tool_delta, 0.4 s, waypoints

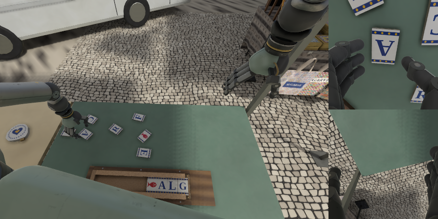R 286 356 346, 0 100 0, -97 0 24, 126, tips 0 -75 145, 23 74 147, 0 74 147, -23 74 147. L -478 747 415, 0 100 -2, 51 2 86, 55, tips 0 37 145, 23 -36 146, 0 -36 147, -23 -36 147. Base. Head 14 53. Camera 809, 0 80 60, 100 0 0

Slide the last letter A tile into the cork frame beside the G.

R500500500500500500500 L498501500500500500501t500500500i500500500m500500499r500500499 B500500500 E499500
